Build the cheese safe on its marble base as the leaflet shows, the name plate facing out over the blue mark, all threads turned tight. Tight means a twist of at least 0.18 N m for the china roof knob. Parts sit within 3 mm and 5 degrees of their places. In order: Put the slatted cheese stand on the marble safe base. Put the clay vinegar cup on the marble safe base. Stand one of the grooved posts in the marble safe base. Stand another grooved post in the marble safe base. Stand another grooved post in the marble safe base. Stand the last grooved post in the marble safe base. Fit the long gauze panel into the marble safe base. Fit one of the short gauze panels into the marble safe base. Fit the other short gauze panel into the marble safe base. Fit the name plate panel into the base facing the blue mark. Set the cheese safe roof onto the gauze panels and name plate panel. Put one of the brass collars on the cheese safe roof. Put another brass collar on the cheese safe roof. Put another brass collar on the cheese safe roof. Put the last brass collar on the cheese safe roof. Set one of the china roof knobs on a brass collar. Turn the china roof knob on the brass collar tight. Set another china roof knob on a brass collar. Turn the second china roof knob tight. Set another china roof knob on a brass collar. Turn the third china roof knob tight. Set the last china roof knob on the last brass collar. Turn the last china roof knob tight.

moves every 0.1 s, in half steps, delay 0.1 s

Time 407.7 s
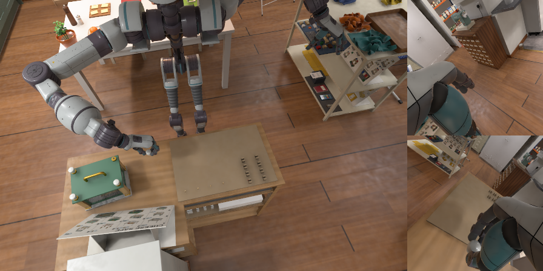C559 R421759388502600497598499522018t521536653i533576654m509574655e311689452 L647703496500600500404500528119t522514652i530370654m506370654e592645617

R371476482502458504500e484492521
R374478483502460504500e489490514
R384484485502462504500e492490511
R407496487502470504500e497494504
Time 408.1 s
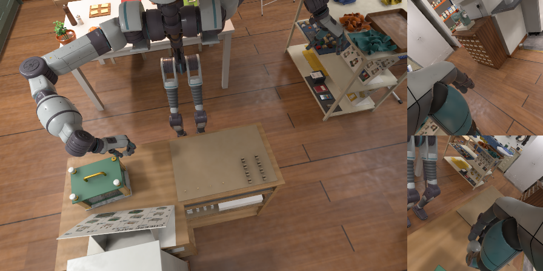C559 R394753385502600498586499550018t521536653i533576654m509574655e306687457 L647703496500600500404500528119t522514652i530370654m506370654e592645617

R440512491502480504500
R471518496502490504500
R490510498
hold
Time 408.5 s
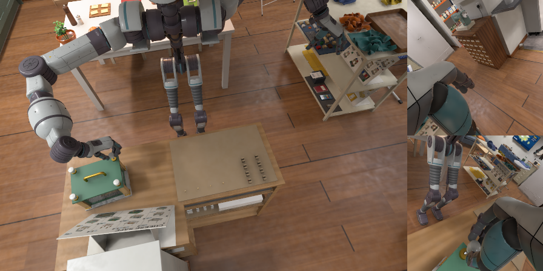C559 R380754383502600498577499563018t521536653i533576654m509574655e306687458 L647703496500600500404500528119t522514652i530370654m506370654e592645617

R500500500
hold
R498504501
R498510501497500499500
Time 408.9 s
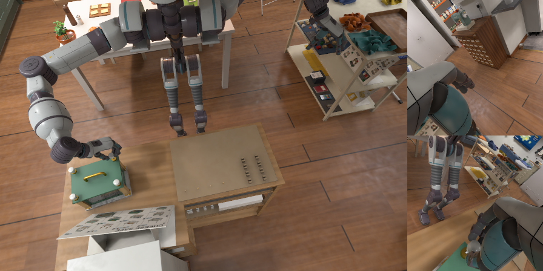C559 R379755383501600499577500563018t521536653i533576654m509574655e306687458 L648703496500600500404500528119t522514652i530370654m506370654e592645616

R500514500496500497500
R500516500
R500514500
hold
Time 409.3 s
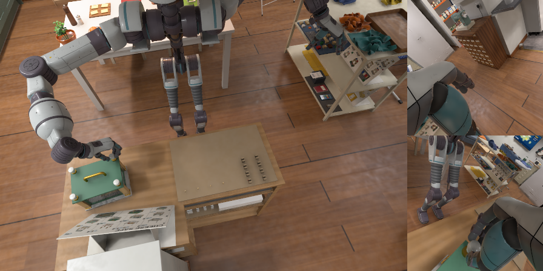C559 R379757383502600497577500563018t521536653i533576654m509574655e306688459 L648703496500600500404500528119t522514652i530370654m506370654e592645616

hold
hold
R499500498503522501500
R497502499506550504500
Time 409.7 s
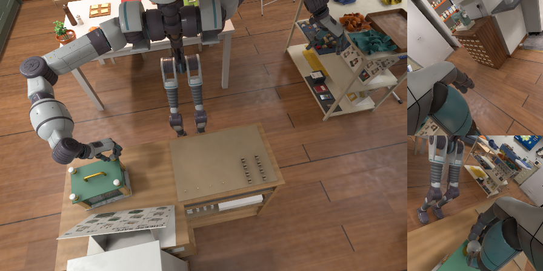C559 R379758383502600497578500562018t521536653i533576654m509574654e306689459 L648703496500600500404500528119t522514652i530370654m506370654e592645616

R497502499504576503500e466490554
R496502500501592502500m500492496
R495502503499598498500
R495502503499596498500
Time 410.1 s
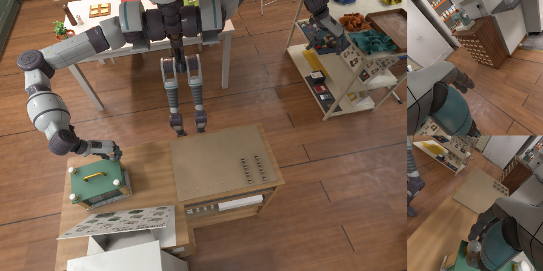C559 R379758383499600500600501510018t521536653i533576654m509574654e300687469 L648703496500600500404500528119t522514652i530370654m506370654e592645617

R495502504497586499500
R497502504497576499500
R497502504497570499500
R497502504499568498500
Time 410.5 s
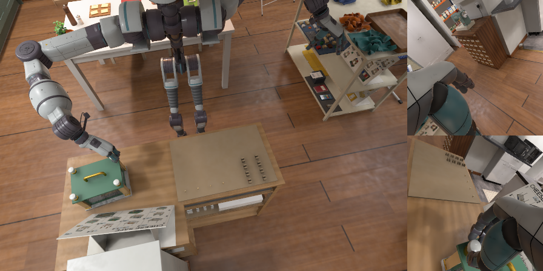C559 R379758383499600500587501451018t520537653i533576654m509575654e293686484 L648703496500600500404500528119t522514652i530370654m506370654e592645617

R498502505499564498500
R498502505498562501500
R498502505498564501500e496490511
R500502504500564500500
